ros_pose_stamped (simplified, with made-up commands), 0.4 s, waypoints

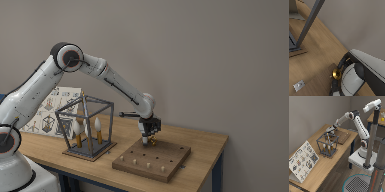R 727 -53 -1, 1 1 -100, 82 58 2, 29, tips 23 32 156, 23 102 157, 9 62 106, -14 57 94, -31 56 84. Base. Camera -231 -965 680, 69 65 -31, 67 -74 -6
pose: {position: {x: 0.7266, y: -0.0528, z: -0.0008}, orientation: {x: 0.459, y: 0.889, z: 0.006, w: 0.004}}
gripper: {position: 0.0288}
thumb: {thumb_x: 0.0229, thumb_y: 0.0317, thumb_z: 0.1557}
index: {index_x: 0.0230, index_y: 0.1020, index_z: 0.1571}
middle: {middle_x: 0.0087, middle_y: 0.0616, middle_z: 0.1056}
ring: {ring_x: -0.0140, ring_y: 0.0573, ring_z: 0.0938}
little: {little_x: -0.0306, little_y: 0.0557, little_z: 0.0844}
base: {forward: 0.0000, left: 0.0000, turn_left: 0.000}

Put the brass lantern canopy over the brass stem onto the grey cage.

pose: {position: {x: 0.7264, y: -0.0527, z: -0.0040}, orientation: {x: 0.460, y: 0.888, z: 0.006, w: 0.004}}
gripper: {position: 0.0291}
thumb: {thumb_x: 0.0236, thumb_y: 0.0315, thumb_z: 0.1558}
index: {index_x: 0.0230, index_y: 0.1010, index_z: 0.1571}
middle: {middle_x: 0.0095, middle_y: 0.0616, middle_z: 0.1055}
ring: {ring_x: -0.0141, ring_y: 0.0573, ring_z: 0.0945}
little: {little_x: -0.0304, little_y: 0.0558, little_z: 0.0843}
base: {forward: 0.0001, left: 0.0001, turn_left: 0.000}
